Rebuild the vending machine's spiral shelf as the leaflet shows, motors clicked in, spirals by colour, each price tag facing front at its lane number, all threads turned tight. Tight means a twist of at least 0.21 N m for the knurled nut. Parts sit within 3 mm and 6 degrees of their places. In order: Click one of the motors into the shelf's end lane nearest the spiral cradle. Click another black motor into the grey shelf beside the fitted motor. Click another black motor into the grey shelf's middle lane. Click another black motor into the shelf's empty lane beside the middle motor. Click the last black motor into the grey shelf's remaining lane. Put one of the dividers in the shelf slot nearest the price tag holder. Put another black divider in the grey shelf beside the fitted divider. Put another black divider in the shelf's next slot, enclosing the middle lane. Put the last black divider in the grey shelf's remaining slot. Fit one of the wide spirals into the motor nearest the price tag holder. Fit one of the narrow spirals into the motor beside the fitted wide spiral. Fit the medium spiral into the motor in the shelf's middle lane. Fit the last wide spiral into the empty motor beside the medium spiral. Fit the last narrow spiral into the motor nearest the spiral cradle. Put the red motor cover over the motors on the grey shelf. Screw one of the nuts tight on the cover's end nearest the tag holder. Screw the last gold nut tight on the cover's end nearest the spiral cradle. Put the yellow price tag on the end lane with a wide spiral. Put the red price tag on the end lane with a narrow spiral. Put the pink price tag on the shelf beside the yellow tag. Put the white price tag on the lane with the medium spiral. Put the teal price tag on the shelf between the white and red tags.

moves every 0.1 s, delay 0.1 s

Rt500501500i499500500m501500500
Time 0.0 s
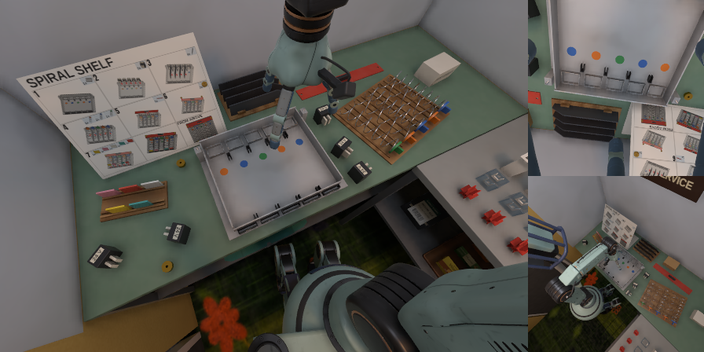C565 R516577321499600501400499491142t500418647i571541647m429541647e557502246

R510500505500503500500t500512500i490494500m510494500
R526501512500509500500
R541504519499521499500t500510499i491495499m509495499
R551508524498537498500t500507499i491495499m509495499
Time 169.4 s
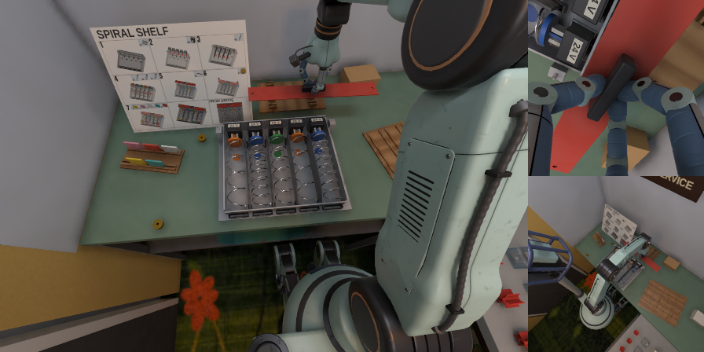C565 R538611377500600500492500600007t500482645i506505643m494505642e549523294

R498499500500500501500t500531478i493479489m506479490
hold
hold
hold
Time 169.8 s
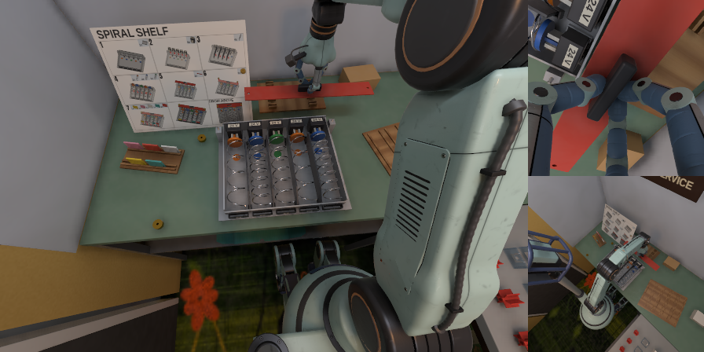C565 R536611378500600500491500600007t500482645i506505643m494505642e548524295

hold
hold
R500500500
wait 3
B499502500
B496507500
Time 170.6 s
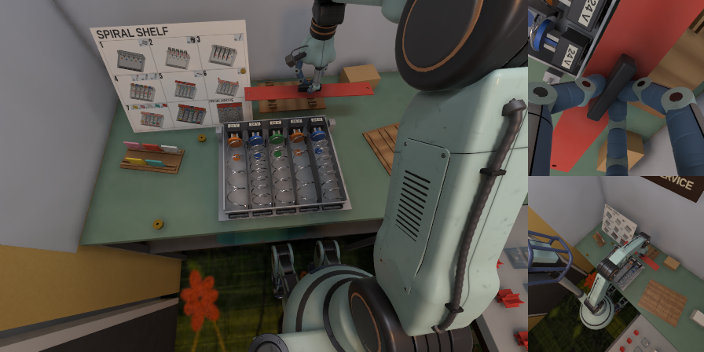C565 R536611378500600500491500600007t500482645i506505643m494505642e548524295

B491515500
B486522500
B483528500
B481531500
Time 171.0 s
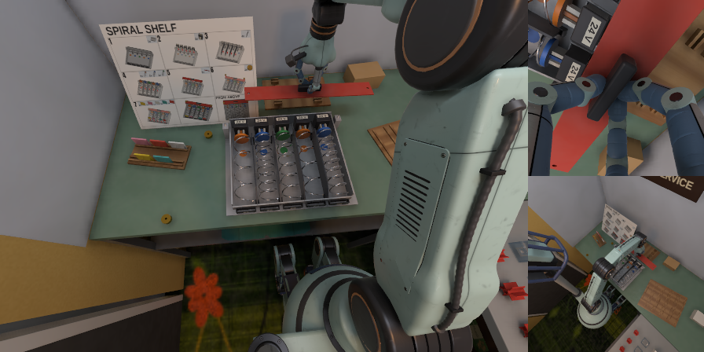C565 R536611378500600500491500600007t500482645i506505643m494505642e549524296

R500499500 B480532500
B481531500
B483527500
B487521500
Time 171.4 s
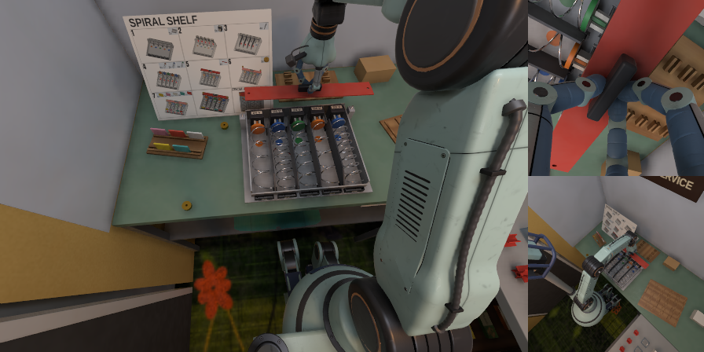C565 R536611378500600500491500600007t500482645i506505643m494505642e550524296

B491515500
hold
hold
hold
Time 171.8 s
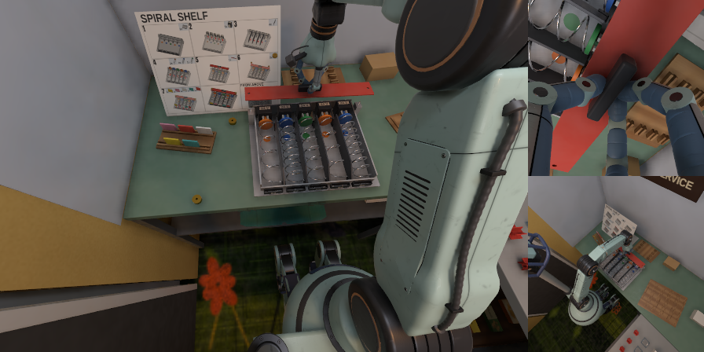C565 R536611378500600500491500600007t500482645i506505643m494505642e548524295

hold
hold
hold
hold
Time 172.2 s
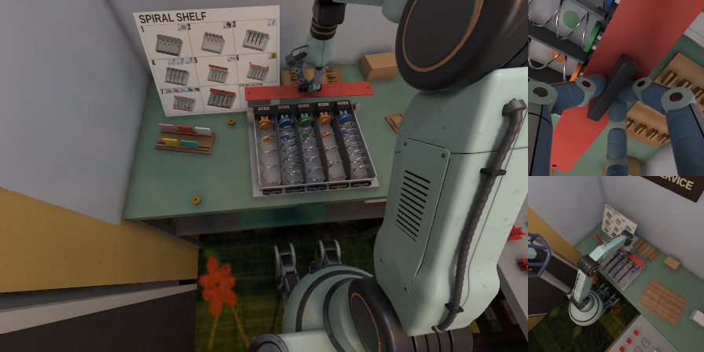C565 R536611378500600500491500600007t500482645i506505643m494505642e548524295

R500507499
R499515499
R499517499
R500515499
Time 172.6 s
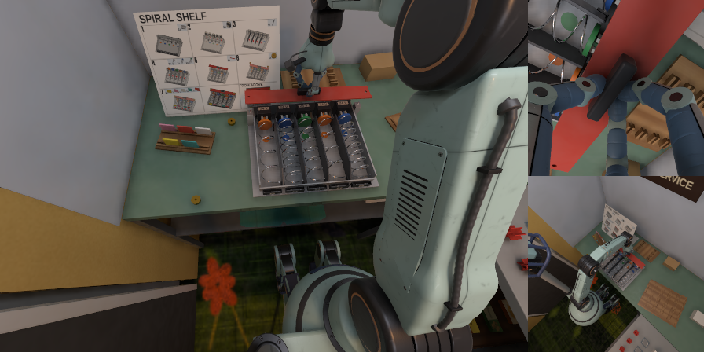C565 R536615377500600500491500600007t500482645i506505643m494505642e548525296

R500508499
hold
R500499500
hold
R500500500
R500505500500500499500
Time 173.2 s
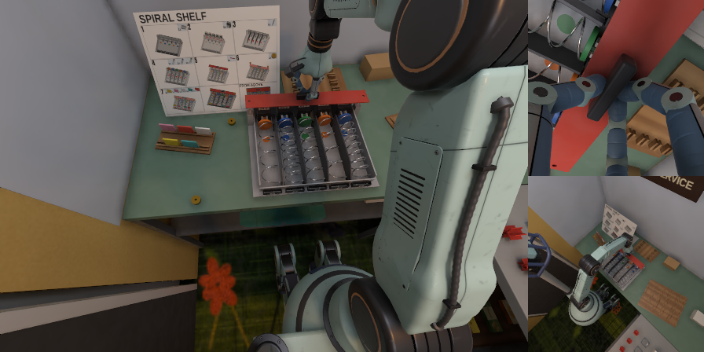C565 R536619377500600500491500600007t500482645i506505643m494505642e548525297

R500511501
R499514501501499499500
R499513501
R499508501501499499500
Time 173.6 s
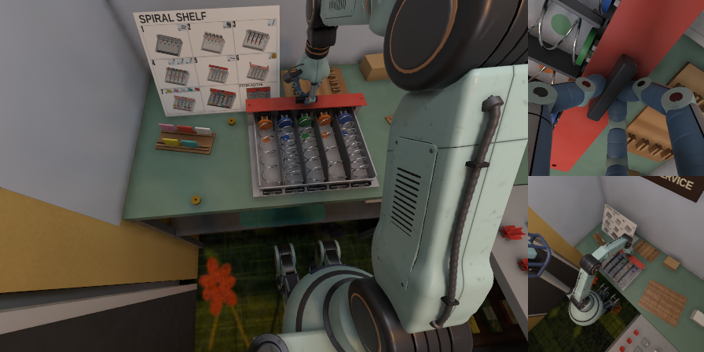C565 R536624378501600501491499600007t500482645i506505643m494505642e547527298

R500503502
R499501501
R498500499
R499500498
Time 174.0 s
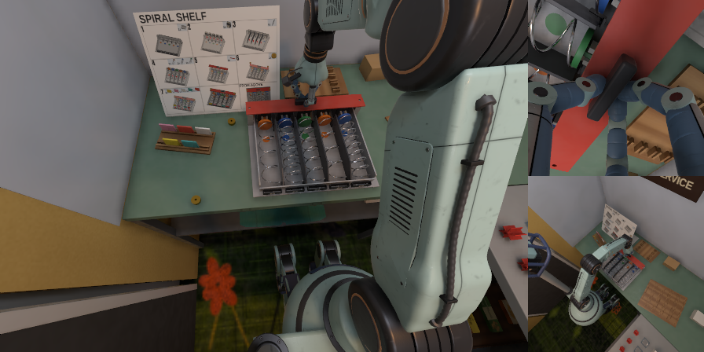C565 R536626378502600502490498599007t500482645i506505643m494505642e547528299

R501499497
R502500498
R502500499
R502500501
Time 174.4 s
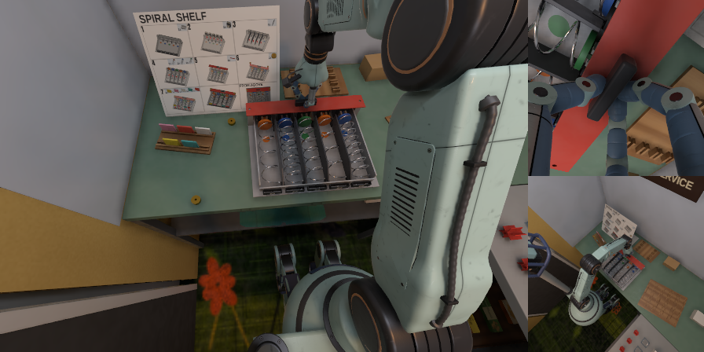C565 R536626377502600502490498599007t500482645i506505643m494505642e547527298

R501500503
R500500503
R499500502
R498500500
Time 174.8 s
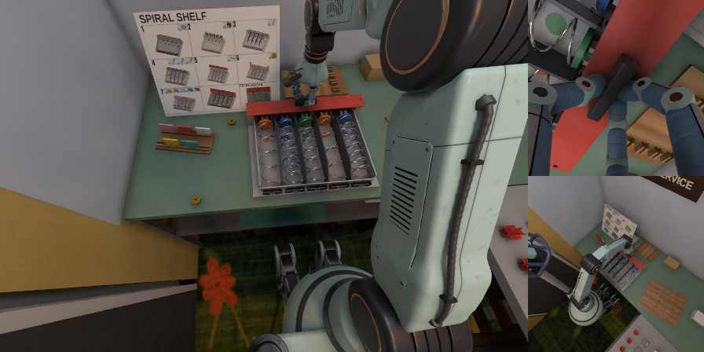C565 R536626378502600502490498599007t500482645i506505643m494505642e547528299

R498500499
R499500497
R500500497
R501500498t500527484i477485478m522485479
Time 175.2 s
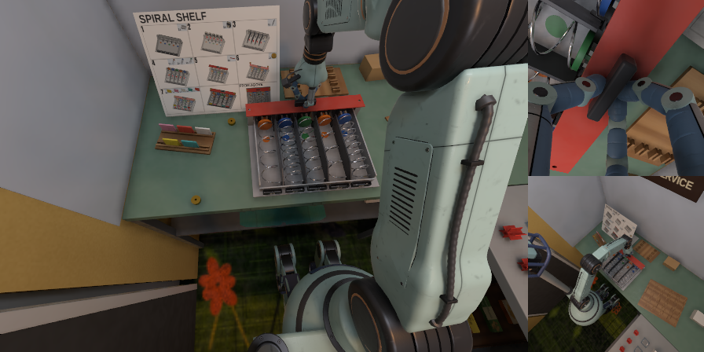C565 R535626378502600502490498599007t500482645i506505643m494505642e547528299

R502500500
R501502501
R500504502t500527485i478484480m521485480
R499505501
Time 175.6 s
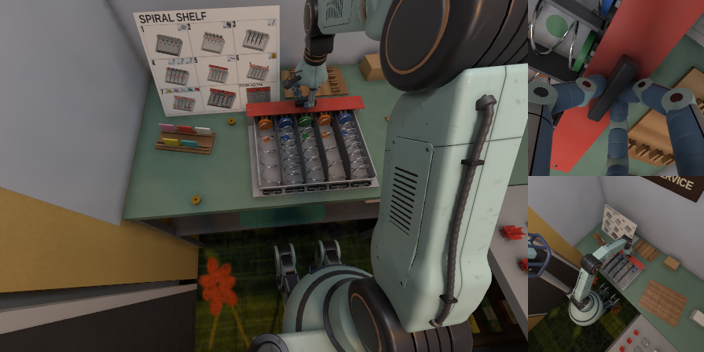C565 R536627378502600502490498599007t500482645i505506642m495506642e547528299

R499505501
R500503501t500527484
R500501501
hold
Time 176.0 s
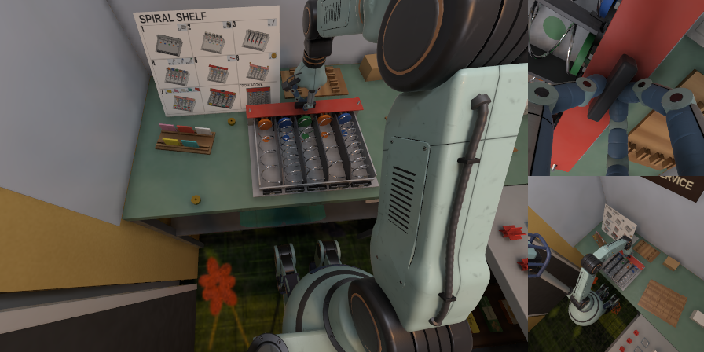C565 R536629378502600502490499599008t500481646i506507643m494506642e547528300

hold
R500501501t500514493i488491491m512492491
Rt500501500i499500500m501500500
Rt500498500i502501500m498501500
Rt500497500i502501500m498501500
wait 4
R500490500
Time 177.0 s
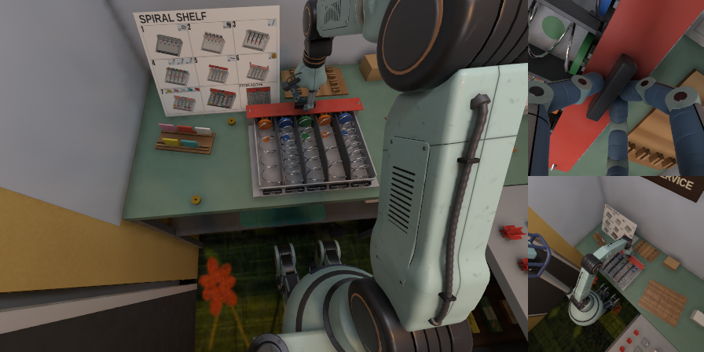C565 R536629378502600502490498599013t500479645i508508643m492508642e547528300

R498479501500499500500
R488472505500493500500
R476471509500483501500t500497500i507504501m493504501
R463480514500467502500i511505503m490504503
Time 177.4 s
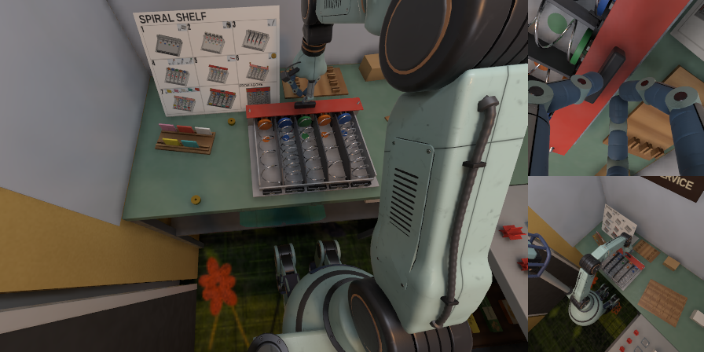C565 R532620379501600502482498598014t500478646i508508643m492508642e546527298

R454492518500454502500t500497501i511504503m489504503
R450499517499447503500i508502503m492503503
R450501514499446503500i505501502m495502502
R449501509499446503500i503501501m497501501
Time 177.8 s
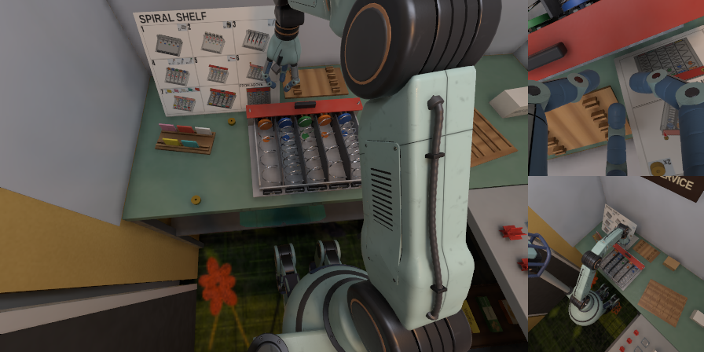C565 R513616386497600500424498565032t500474646i520512646m480512646e539533303

R447500502499446503500i502501500
R449500492498446503500
R451502483498445502500m499500500
R456509476498445501500
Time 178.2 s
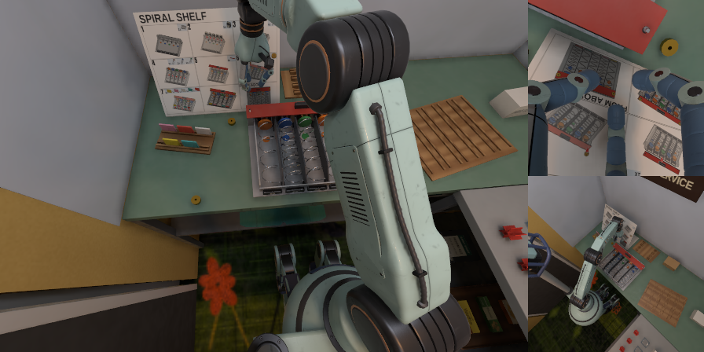C565 R488616383496600494402495479035t500474647i522513646m478513647e526546308

R461518474497446501500
R471532478497450501500
R480542485498457501500
R490541492499473500500
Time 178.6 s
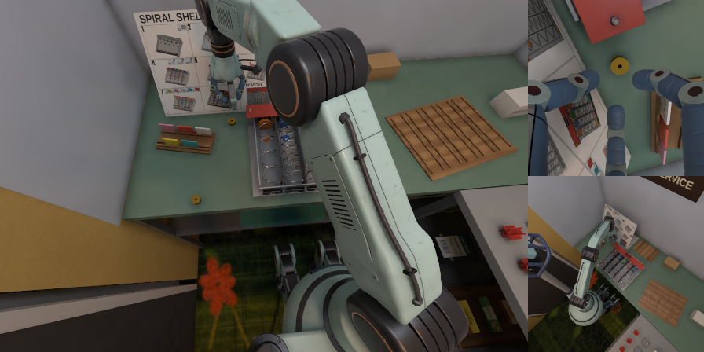C565 R475626375501599490436493423036t500474647i522513646m478513647e519549307

R497532497499488500500
R500517500500497500500
hold
R500500500
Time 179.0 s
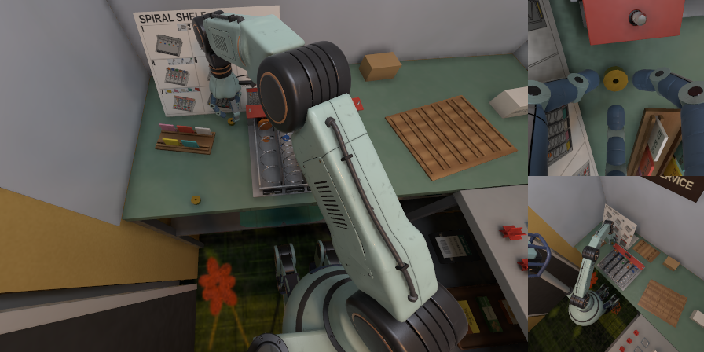C565 R474638373503599490451493413036t500474647i522513646m478513647e516554308

hold
R500502500
R499508498
R498515497500500501500
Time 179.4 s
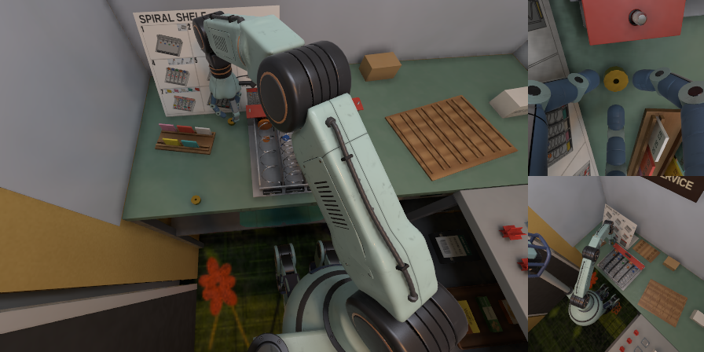C565 R474638373503599490451493413036t500474647i522513646m478513647e516553309

R498518498
R499516500
R500509500
hold
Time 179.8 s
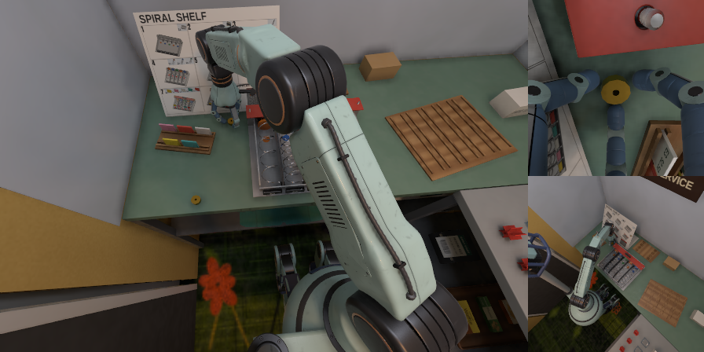C565 R473645373503599490451492413036t500474647i522513646m478513647e515555309

hold
Rt500505500i496497500m504498500
hold
Rt500505500m504498500
Rt500502499i497498499m503498499
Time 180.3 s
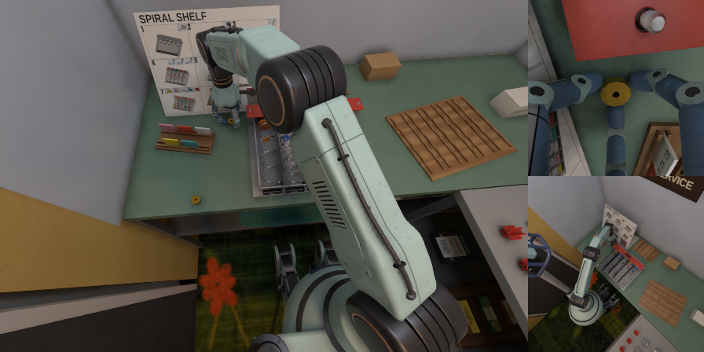C565 R473645373503599490451492413029t500478647i520511646m480512647e515555309

Rt500509496i489494495m511493495
Rt500512495i485492492m515491492
Rt500509496i489494494m512493494
Rt500510496i488493494m514493493
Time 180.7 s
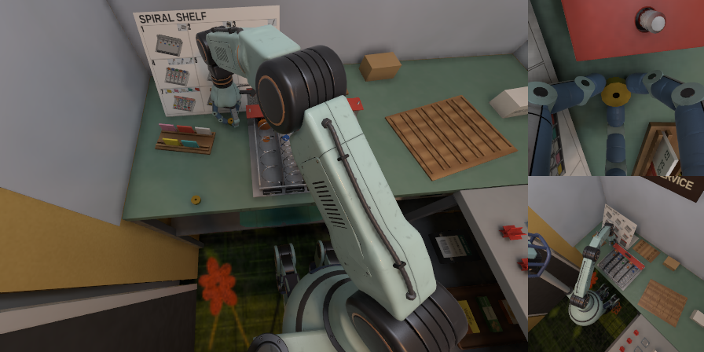C565 R473645373503599490451492413022t500481646i516510645m483510646e515555309

hold
hold
R500489500500499500500i488492494m514492493
R500476500500496500500
R502463500500488500500i489493494m514493493
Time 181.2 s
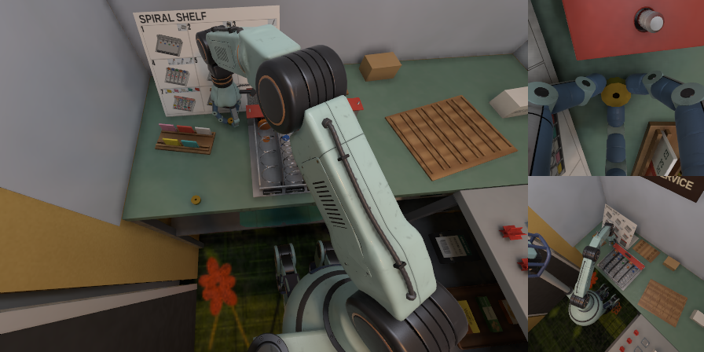C565 R473644373503599490451492413022t500481646i516509645m483510646e515555309

R504454500500479500500i489493495m513493494
R511448500500472500500
R519451499499469500500
R531467498499468500500t500511495i487493493m514492492
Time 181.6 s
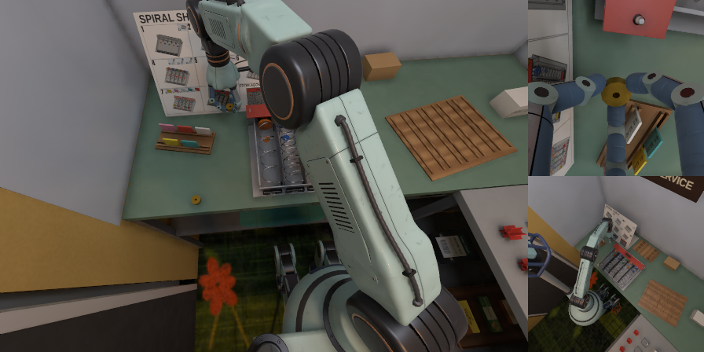C565 R477622373506600492484493402022t500481646i517509646m483510646e519544304

R539488498500471500500t500512495i486492493m515491492
R530508499500479500500
R514520499500487499500t500511495
R504517499500494499500i487492493m514492493
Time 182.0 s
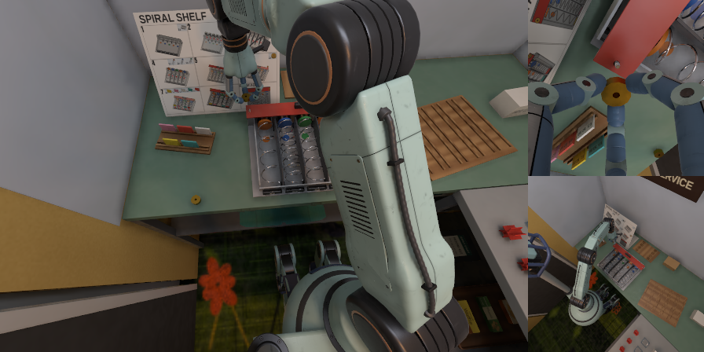C565 R489619372508600494521493402022t500481646i516509645m483510646e525537302

hold
R500500500500500500500
Rt500510495i488493494m513493493
R500501500
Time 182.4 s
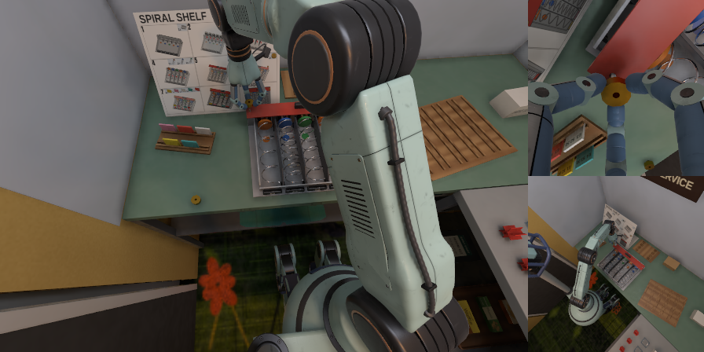C565 R490622372509599495524493403022t500481646i516509645m483510646e525538302

R500505500
R500509499500500501500t500511495i487492493m514492493
R499510499
R500508500i486492493m515491492
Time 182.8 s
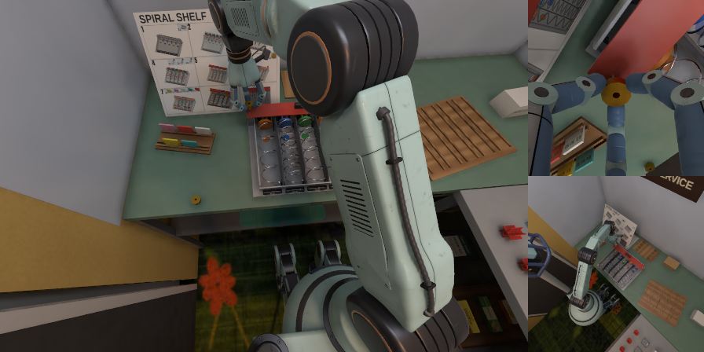C565 R490624372508599494524493403022t500481646i516509645m483510646e525538302

R500507500
R500506500
R500504500
hold
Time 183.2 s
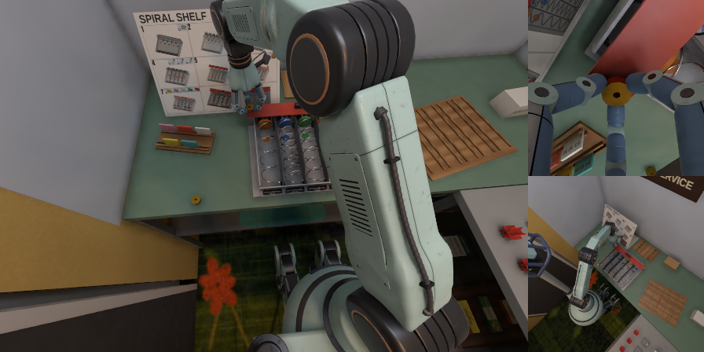C565 R490628372508600494524493403022t500482645i517510646m483510646e525539303

hold
R500502500500524500500
R500502500500548499500
R501502500500557499500
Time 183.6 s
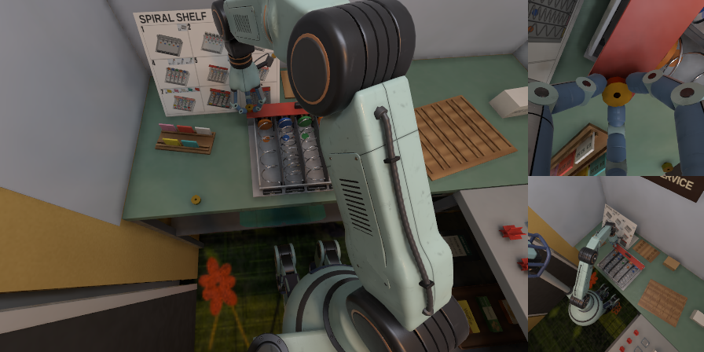C565 R490628372506600493501493400022t500482645i517509646m484510646e525539303

R501502500500557500500
R501501500500558500500
R500502500500558499500
R500502499500558499500
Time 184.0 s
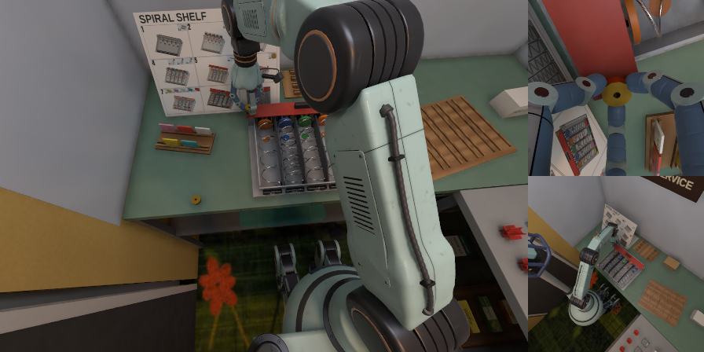C565 R490628372499600490425493434022t500482645i517509646m484510646e527539304

R500501499500557500500
R500502499500557500500
R500502499500558500500i484492492
R499502499500557500500
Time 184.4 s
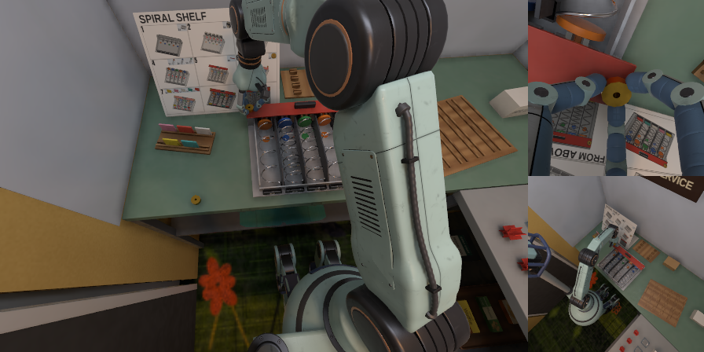C565 R490628372492600494401493513022t500481646i517509646m484510645e529535302

R499502499500557500500
R499501499500557500500
R499502499500557500500
R499502499500557500500
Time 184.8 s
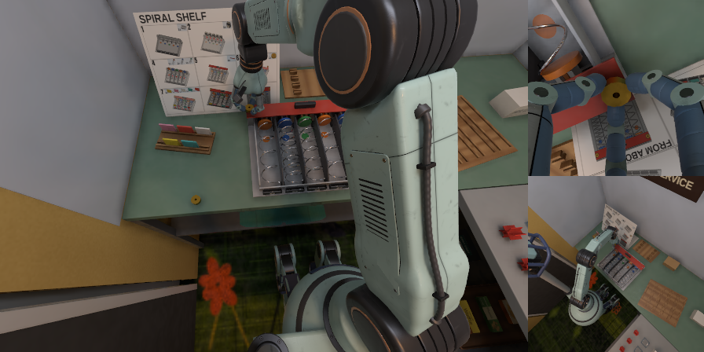C565 R490628372490600502445493583022t500481646i517509646m484509645e531532299

R498502499500557500500
R498502500500558500500
R498502500500557499500
R498502500500558499500
